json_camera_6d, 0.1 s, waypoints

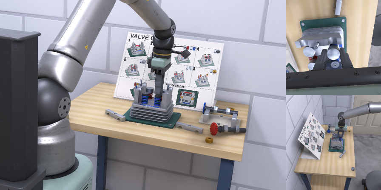R 58 -21 1511, -8 95 30, -28 27 -92, 30. Camera 545, 8 -95 -29
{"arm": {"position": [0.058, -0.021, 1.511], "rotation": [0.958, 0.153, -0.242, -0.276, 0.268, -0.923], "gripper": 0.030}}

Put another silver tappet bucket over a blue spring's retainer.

{"arm": {"position": [0.055, -0.015, 1.513], "rotation": [0.958, 0.152, -0.243, -0.276, 0.267, -0.923], "gripper": 0.020}}
